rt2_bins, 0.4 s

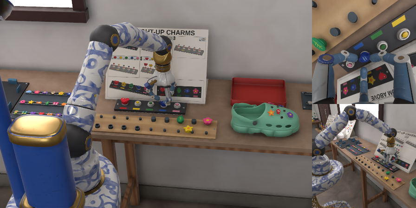R 562 -203 37, 0 1 -100, 89 46 0, 33, tips 0 -25 132, 21 11 132, -22 12 132. Base. Camera -1129 -495 1236, 80 15 -58, 16 -99 -4

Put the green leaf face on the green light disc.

0 89 91 135 129 128 131 193 128 128 128 128 129 128 128 128 128 128 128 128
